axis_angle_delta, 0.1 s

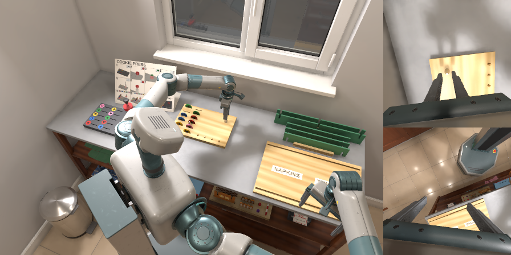R 470 -394 333, 0 0 -100, 0 100 0, 128. L 712 355 81, 1 0 -100, -84 -54 0, 30. Base. Camera -101 -451 1330, 36 53 -77, 80 -60 -4

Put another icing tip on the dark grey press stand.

right position: 0.0 0.0 0.0
left position: 0.0 0.0 -2.8; rotation: 0.07 0.16 -0.98 0.5
base: 0.0 0.0 0.0
